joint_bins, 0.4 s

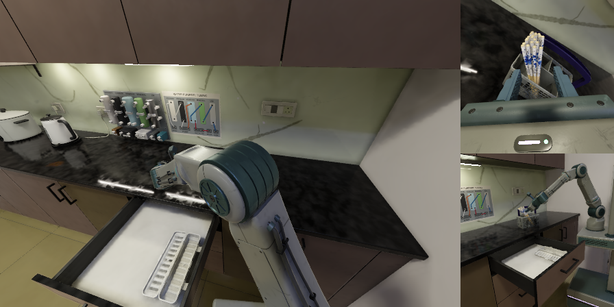R joints -51 26 1 100 -79 63 80, 566 320 1046, 85 -34 -41, -4 -81 58, 52. Torso joints 437. Base. Camera 13 156 1469, 84 6 -54, 7 -100 0

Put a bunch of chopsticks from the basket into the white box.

109 158 117 121 110 171 187 139 128 128 128 128
